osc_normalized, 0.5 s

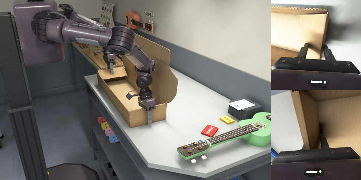R 465 -314 20, -1 -22 -97, 3 97 -22, 26. L 479 295 87, -1 -26 -97, 3 97 -26, 49. Base. Camera -23 -1274 683, 37 83 -41, 91 -41 -2

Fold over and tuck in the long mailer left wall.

[0.000, 0.000, 0.000, 0.000, 0.000, 0.000, 0.57, 0.001, 0.072, -0.194, 0.389, -0.018, 0.002, 0.34, 0.000, 0.000, 0.000]
